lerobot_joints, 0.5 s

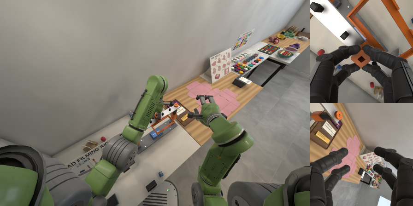R joints -1 -16 30 148 134 127 134, 458 -197 1250, 87 -1 -50, 50 2 87, 45, tips 18 -31 147, 18 31 147, -18 31 147, -18 -30 147. L joints -24 -8 85 39 113 156 134, 484 18 1095, 1 0 -100, -100 6 -1, 2, tips 19 9 144, 18 -9 144, -18 -8 143, -18 8 143. Torso joints 828. Base. Camera 109 4 1670, 63 4 -77, 7 -100 0
{"right_j1.pos": -1.0, "right_j2.pos": -16.1, "right_j3.pos": 29.9, "right_j4.pos": 147.9, "right_j5.pos": 133.6, "right_j6.pos": 127.0, "right_j7.pos": 133.9, "right_grip.pos": 36, "right_thumb_x.pos": 18.5, "right_thumb_y.pos": -30.6, "right_thumb_z.pos": 146.7, "right_index_x.pos": 18.4, "right_index_y.pos": 30.7, "right_index_z.pos": 146.9, "right_middle_x.pos": -18.4, "right_middle_y.pos": 30.6, "right_middle_z.pos": 147.0, "right_ring_x.pos": -18.4, "right_ring_y.pos": -30.2, "right_ring_z.pos": 146.6, "left_j1.pos": -24.1, "left_j2.pos": -8.1, "left_j3.pos": 84.9, "left_j4.pos": 39.3, "left_j5.pos": 112.9, "left_j6.pos": 155.9, "left_j7.pos": 133.8, "left_grip.pos": 1, "left_thumb_x.pos": 19.0, "left_thumb_y.pos": 8.9, "left_thumb_z.pos": 143.7, "left_index_x.pos": 18.4, "left_index_y.pos": -9.0, "left_index_z.pos": 143.6, "left_middle_x.pos": -18.4, "left_middle_y.pos": -8.1, "left_middle_z.pos": 143.4, "left_ring_x.pos": -18.4, "left_ring_y.pos": 7.8, "left_ring_z.pos": 143.4, "t1.pos": 827.9, "forward.pos": 0.0, "left.pos": 0.0, "turn_left.pos": 0.0}

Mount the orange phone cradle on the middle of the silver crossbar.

{"right_j1.pos": -1.0, "right_j2.pos": -16.1, "right_j3.pos": 29.9, "right_j4.pos": 147.8, "right_j5.pos": 133.7, "right_j6.pos": 127.0, "right_j7.pos": 133.9, "right_grip.pos": 36, "right_thumb_x.pos": 18.5, "right_thumb_y.pos": -30.1, "right_thumb_z.pos": 146.7, "right_index_x.pos": 18.4, "right_index_y.pos": 30.8, "right_index_z.pos": 146.9, "right_middle_x.pos": -18.4, "right_middle_y.pos": 31.0, "right_middle_z.pos": 146.9, "right_ring_x.pos": -18.4, "right_ring_y.pos": -30.3, "right_ring_z.pos": 146.5, "left_j1.pos": -24.0, "left_j2.pos": -8.0, "left_j3.pos": 81.0, "left_j4.pos": 42.4, "left_j5.pos": 114.8, "left_j6.pos": 153.7, "left_j7.pos": 135.2, "left_grip.pos": 2, "left_thumb_x.pos": 18.9, "left_thumb_y.pos": 10.1, "left_thumb_z.pos": 143.7, "left_index_x.pos": 18.4, "left_index_y.pos": -10.0, "left_index_z.pos": 143.6, "left_middle_x.pos": -18.4, "left_middle_y.pos": -9.2, "left_middle_z.pos": 143.5, "left_ring_x.pos": -18.4, "left_ring_y.pos": 8.8, "left_ring_z.pos": 143.4, "t1.pos": 827.9, "forward.pos": 0.0, "left.pos": 0.0, "turn_left.pos": 0.0}
